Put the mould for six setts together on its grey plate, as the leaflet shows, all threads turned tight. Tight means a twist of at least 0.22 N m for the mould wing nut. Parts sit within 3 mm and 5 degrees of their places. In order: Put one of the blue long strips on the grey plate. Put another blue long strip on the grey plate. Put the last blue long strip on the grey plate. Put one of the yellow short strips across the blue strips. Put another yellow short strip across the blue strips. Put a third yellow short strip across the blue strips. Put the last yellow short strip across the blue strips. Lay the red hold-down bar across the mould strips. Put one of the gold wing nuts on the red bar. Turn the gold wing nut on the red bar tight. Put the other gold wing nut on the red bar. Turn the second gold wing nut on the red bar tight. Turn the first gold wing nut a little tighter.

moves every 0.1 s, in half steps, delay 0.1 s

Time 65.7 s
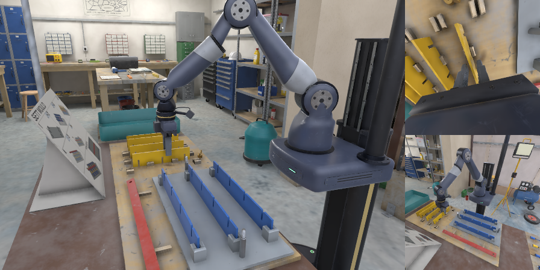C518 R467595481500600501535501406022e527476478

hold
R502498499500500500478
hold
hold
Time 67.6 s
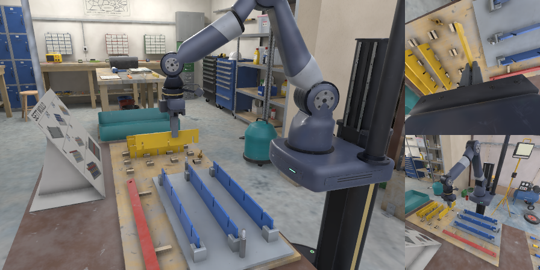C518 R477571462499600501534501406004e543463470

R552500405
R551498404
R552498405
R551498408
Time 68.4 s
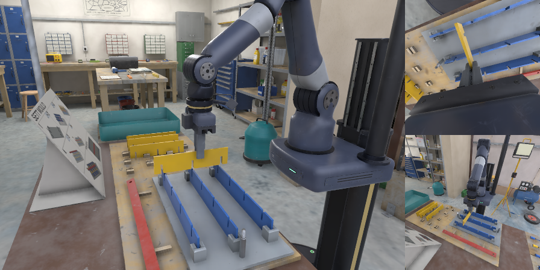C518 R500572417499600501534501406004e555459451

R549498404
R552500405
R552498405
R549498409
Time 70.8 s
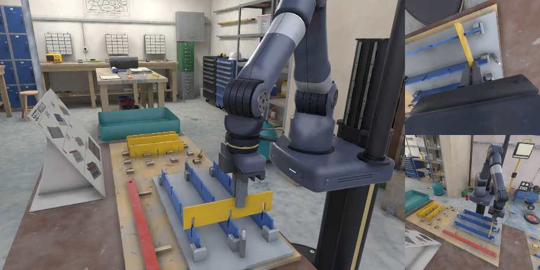C518 R519581379499600500535500406004e559467430

R499530503
R501532504
R501532504
R501530502
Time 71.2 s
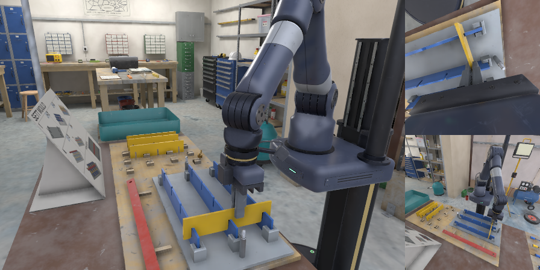C518 R519589379499600500535500406004e556470427

R501526502
R501514502
hold
hold
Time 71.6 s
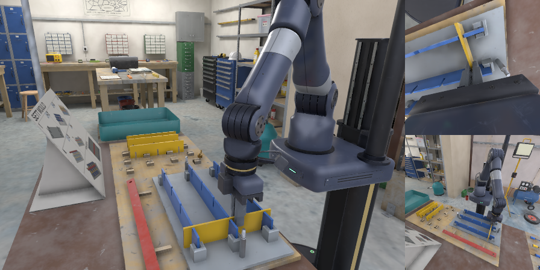C518 R519593379499600500535500406004e555472425

R501500502500500500518
hold
hold
hold
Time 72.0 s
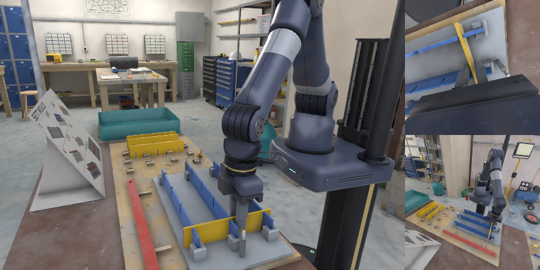C518 R519593379500600500535500406022e554472425

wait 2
R500476504
R498454507
R490438525
R479438546
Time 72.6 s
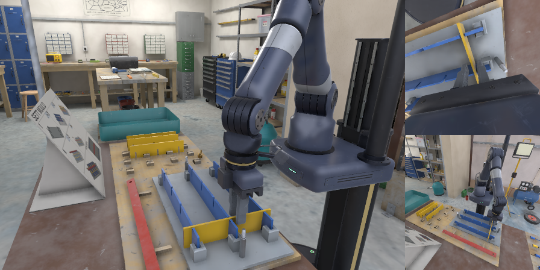C518 R519587380499600500535500406022e557468429

R465458571
R457486589
R453498595
R453498597
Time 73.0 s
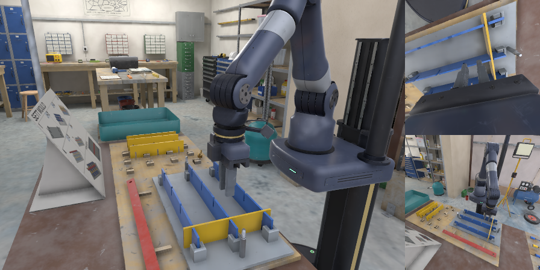C518 R511580396500600500535500406022e555463440

R455498594
R453500597
R453500597
R455498594
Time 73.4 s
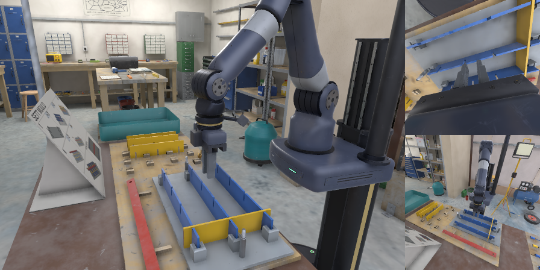C518 R502580414500600499535500406022e552462448

R455498594
R453498595
R453500595
R453500597
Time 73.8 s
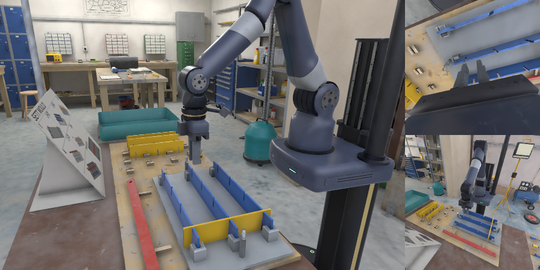C518 R492580435500600500535500406022e548462457

R453500597
R455498594
R453500595
R454498592
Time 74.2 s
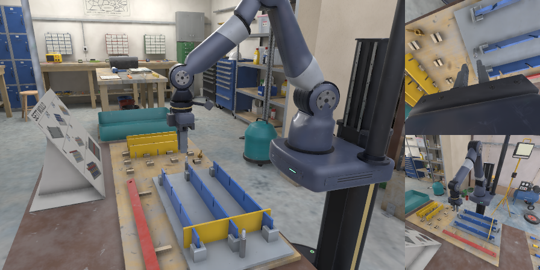C518 R482580456500600500535500406022e543463466

R453500595
R453498595
R454500592
R454502592
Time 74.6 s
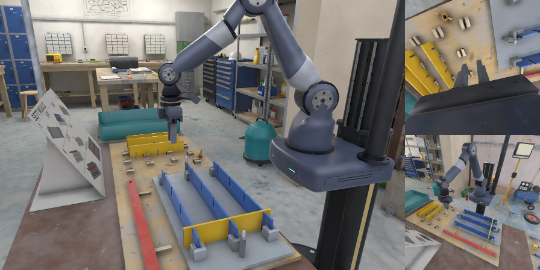C518 R472580477500600500535500406022e537467475

R456510592
R459518584
R472530560
R488536530
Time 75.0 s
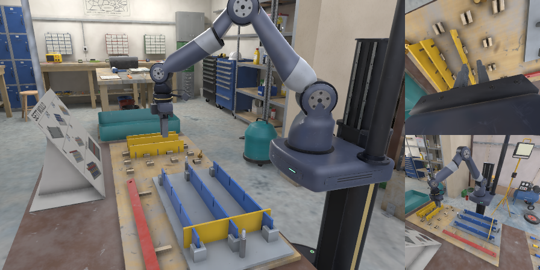C518 R461583498500600500535500406022e528476486

R497522510
R501506502
hold
hold
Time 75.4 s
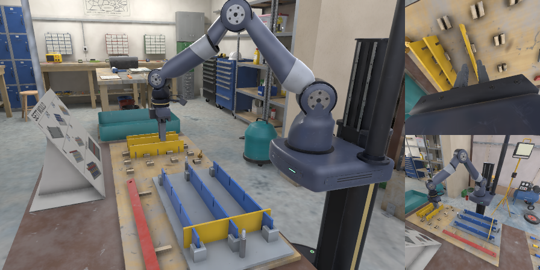C518 R460587501500600500535500406022e527478487

hold
hold
R503500497
hold
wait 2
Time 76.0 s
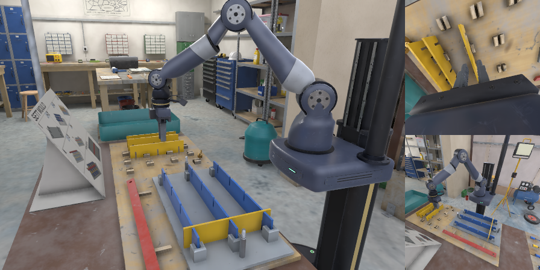C518 R460587500500600500535500406022e527478487

R502512499
R502528499
R502536499
R501532502
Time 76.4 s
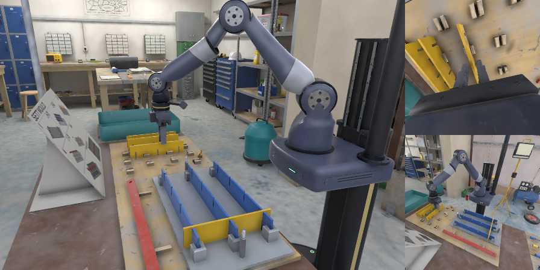C518 R460591500500600500535500406022e525479487

R501518502
hold
hold
R502498499500500500478
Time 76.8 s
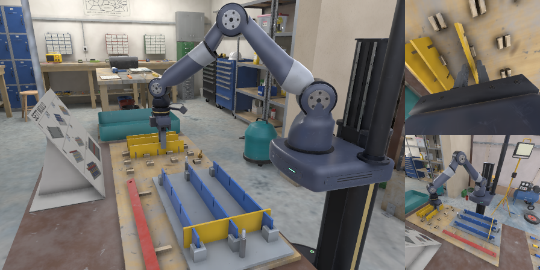C518 R460595500500600500535500406022e523481488

hold
hold
hold
hold
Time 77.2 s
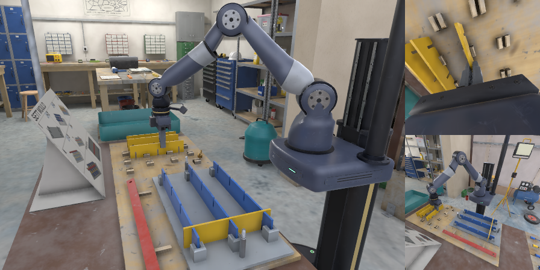C518 R460595500500600500535500406004e523481488

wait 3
R503478501
R502452499
R502424499
R504408494
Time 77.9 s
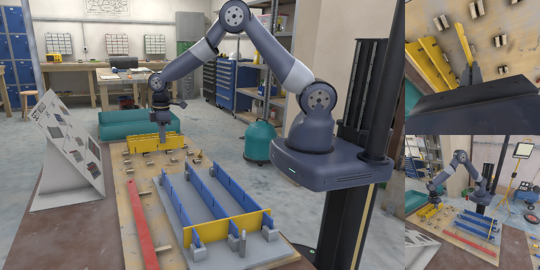C518 R460588500500600500535500406004e525479487

R518414469
R534436442
R543464422
R549486409
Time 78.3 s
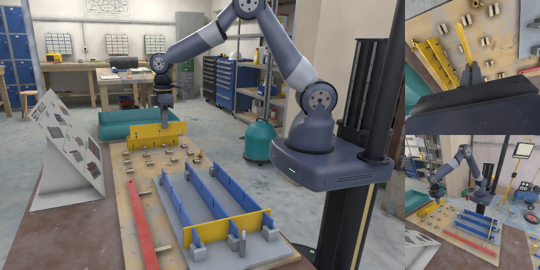C518 R466571489499600500535501406004e537467480

R550498406
R551500408
R552498405
R554498405
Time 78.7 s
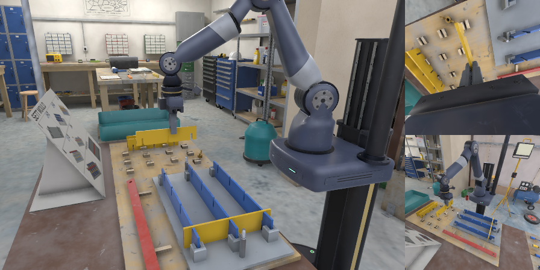C518 R475572471500600501535501406004e542463474

R551498408
R550500406
R550500406
R552498405
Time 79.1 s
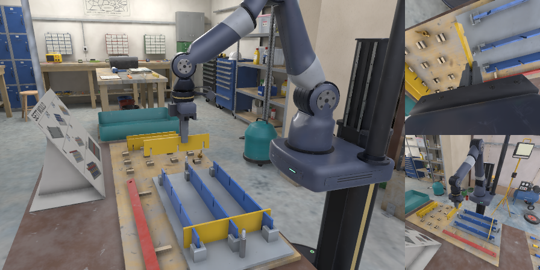C518 R487572447499600501535501406004e550459463

R551498408
R550498406
R550498406
R549498409
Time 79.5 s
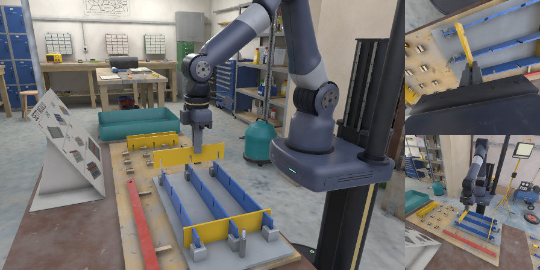C518 R498572426499600500535501406004e555458455

R550500406
R551502408
R545506416
R540514425
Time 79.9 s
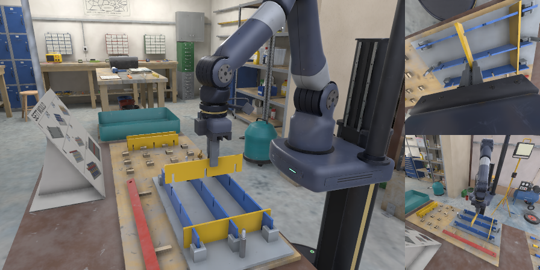C518 R508572406499600500535501406004e559459447

R525528452
R515536477
R504522494
hold
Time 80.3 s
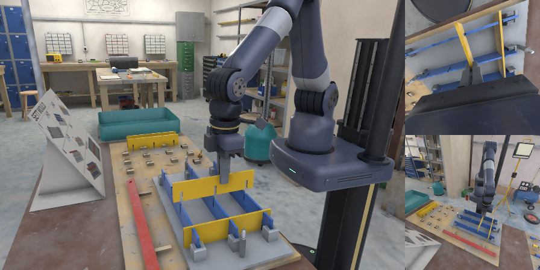C518 R512578399500600500535500406004e557462441

R501498502
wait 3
R500500504
hold
R500498504
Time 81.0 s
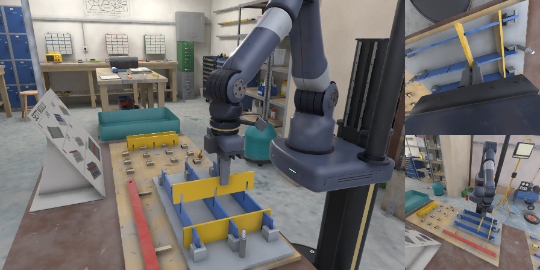C518 R512578399500600500535500406004e557462441

hold
hold
hold
R501506502
R501512502
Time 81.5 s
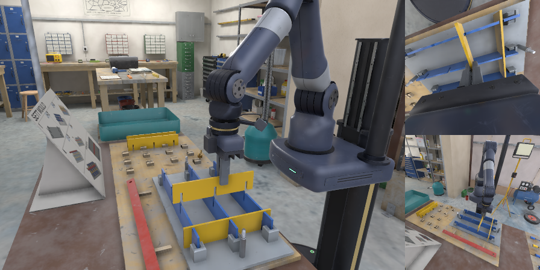C518 R512579399500600500535500406004e557462441

R501516502
R501518502
R501524502
R501530502
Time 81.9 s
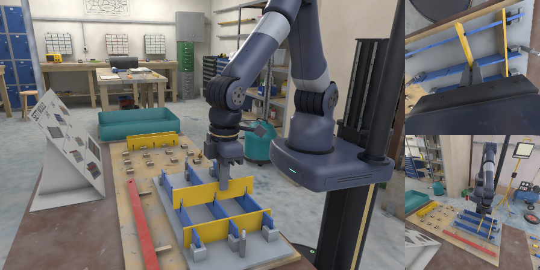C518 R512584399500600500535500406004e555464439

R501532502
R501530502
R501530502
R501526502
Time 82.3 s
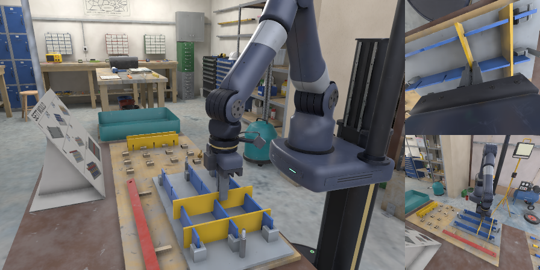C518 R512590399500600500535500406004e552467437

R501514502
hold
hold
R501500502500500500518
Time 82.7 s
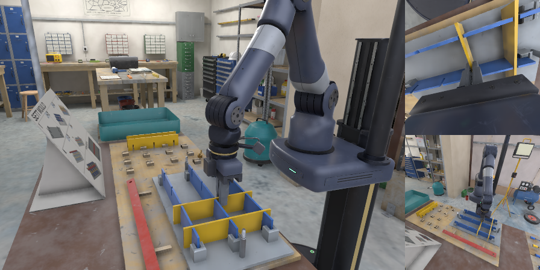C518 R512593399500600500535500406004e550468435

hold
hold
hold
hold
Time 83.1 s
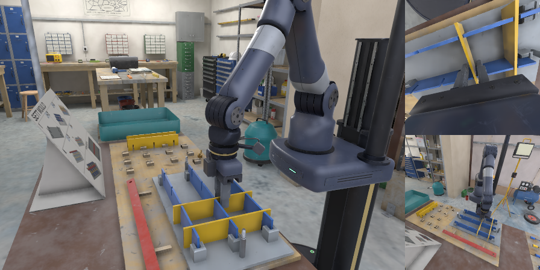C518 R512593399500600500535500406022e550468435

hold
R501478502
R498456507
R490440523
R479438546
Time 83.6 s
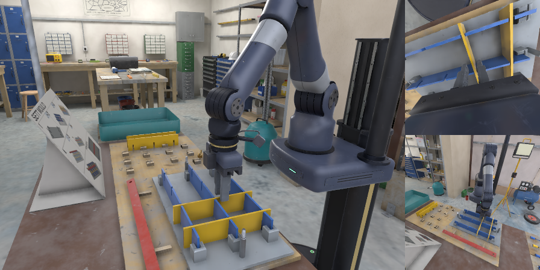C518 R511587400500600500535500406022e552466437

R467458570
R457484589
R455498594
R453498597
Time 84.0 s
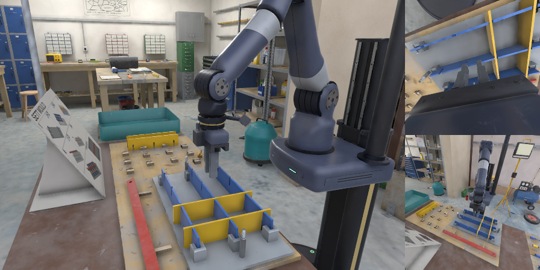C518 R502580418500600500535500406022e553461450

R455500594
R453500595
R455500594
R457500594
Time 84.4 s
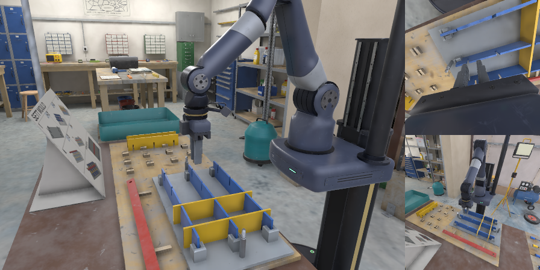C518 R493580437500600500535500406022e549461457

R454498592
R453498595
R453500595
R455500594
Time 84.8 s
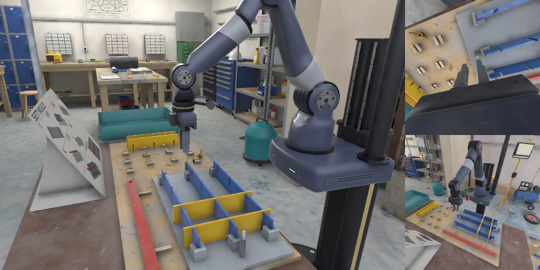C518 R482580460500600500535500406022e543463468

R455498594
R454498592
R453500595
R455500594
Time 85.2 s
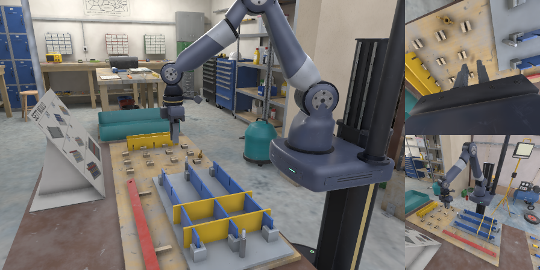C518 R472580480500600500535500406022e537467477

R456498592
R455498594
R454500592
R454502592
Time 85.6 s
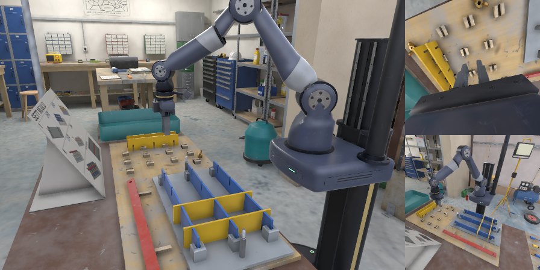C518 R462580501500600500535500406022e530474487

R455510590
R459520584
R473530558
R487534528
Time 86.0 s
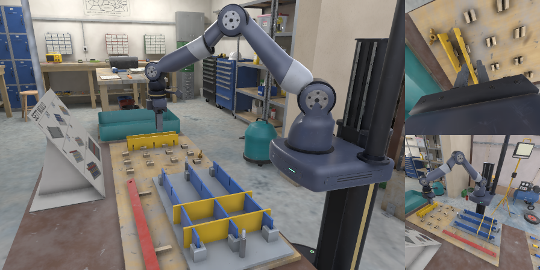C518 R454583517500600500535500406022e525481494

R495522510
hold
hold
hold
hold
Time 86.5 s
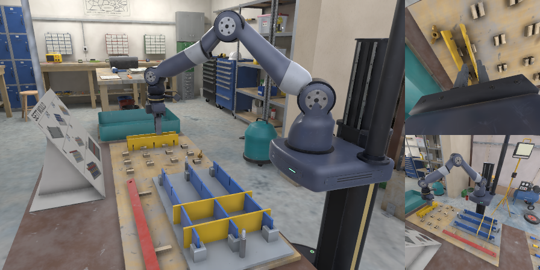C518 R453587519500600500535500406022e522486497

hold
R503500497
hold
R503498497
hold
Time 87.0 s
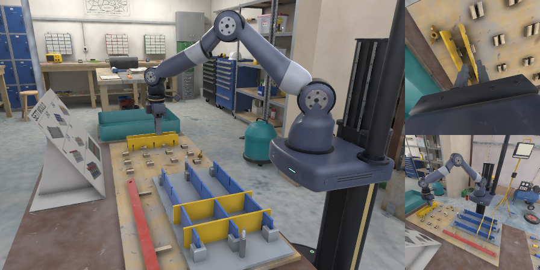C518 R453587519500600500535500406022e522485496

hold
R502514499
R502528499
R503536501
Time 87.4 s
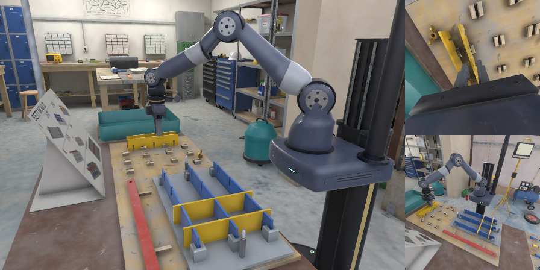C518 R453589519500600500535500406022e522486497

R503532501
R502520499
hold
hold
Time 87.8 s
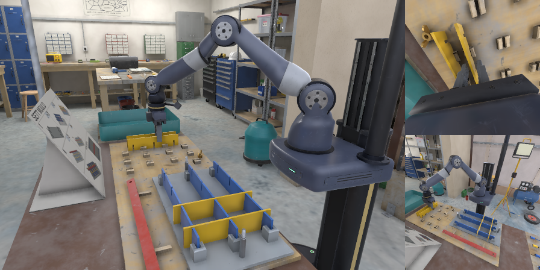C518 R453595519500600500535500406022e520489497

R503496501501500502478
hold
R500498500500500500500
hold
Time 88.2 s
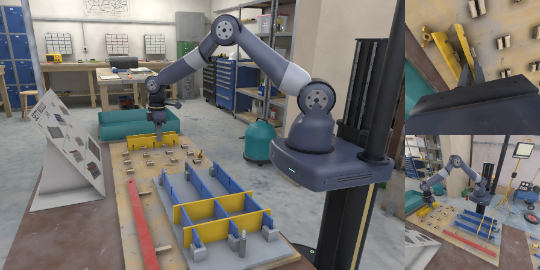C518 R453595519500600501535501406005e520489497

hold
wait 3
R503478501
R502454499
R502424499
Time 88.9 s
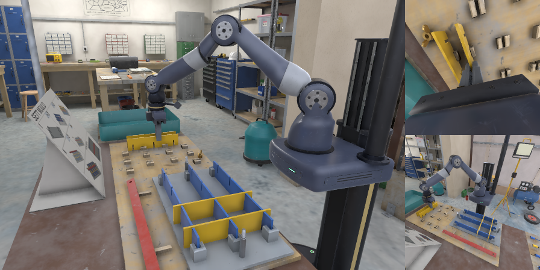C518 R453592519500600501535501406004e522487497

R506408493
R519412471
R532434443
R543462422
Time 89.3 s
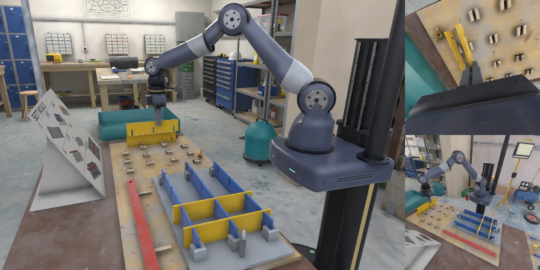C518 R455576516500600501534501406004e527479494

R547486411
R552498405
R552500405
R551498408
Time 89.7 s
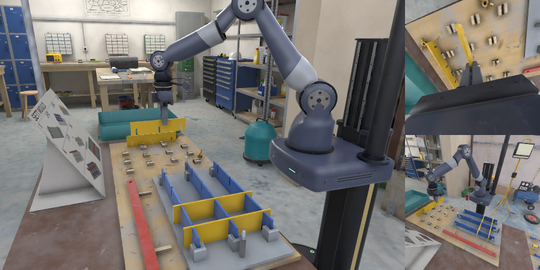C518 R466572495499600501535501406004e537467482

R551498408
R552498405
R550498406
R550498406
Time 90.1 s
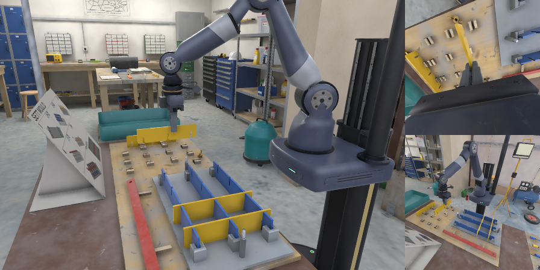C518 R476572474499600501535501406004e545462473

R551498408
R551498408
R551498408
R550500406
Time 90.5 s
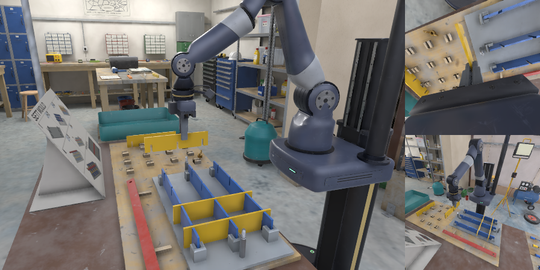C518 R485572456499600501535501406004e550459467

R549500409
R550500406
R549500411
R545506416
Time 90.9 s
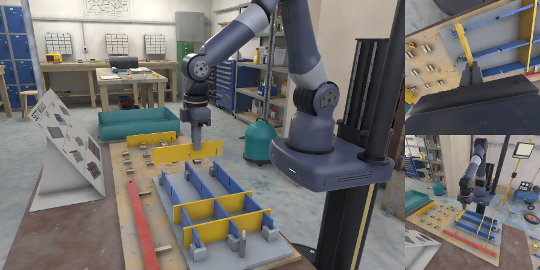C518 R496572435499600501535501406004e555458459

R539514427
R525528452
R515534477
R504522494
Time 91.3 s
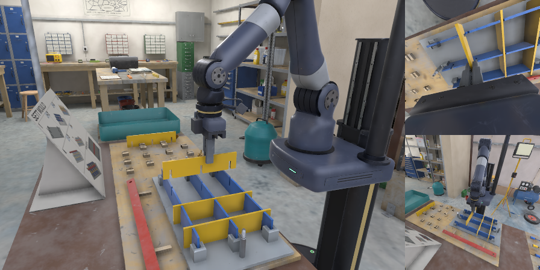C518 R504575420499600501535501406004e556459452

hold
R501500502
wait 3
R499498503
R500498504
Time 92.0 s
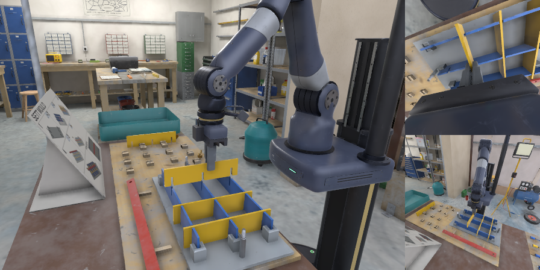C518 R504579419500600500535500406004e555460450

hold
hold
hold
R501506502
R501512502
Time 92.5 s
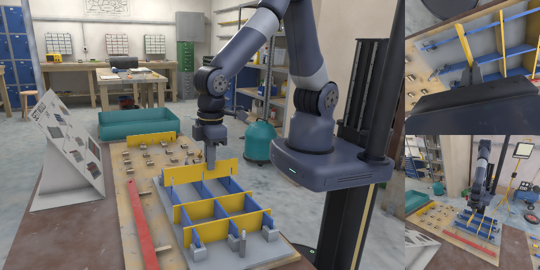C518 R504579419500600500535500406004e554460450

R501516502
R503518501498500501500
R503524501
R501530504
